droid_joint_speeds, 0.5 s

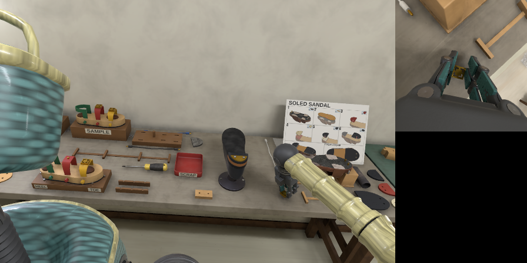R joints 142 93 36 113 -117 -86 -96, 597 -687 40, 20 -35 -91, -88 -48 -1, 27. Torso joints 539. Base. Camera -153 -215 787, 84 -9 -53, -6 -100 7

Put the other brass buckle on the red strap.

[0.14, -0.13, 0.16, 0.14, 0.21, -0.26, 0.01, 1.00, 0.000, 0.000, 0.000, 0.000]
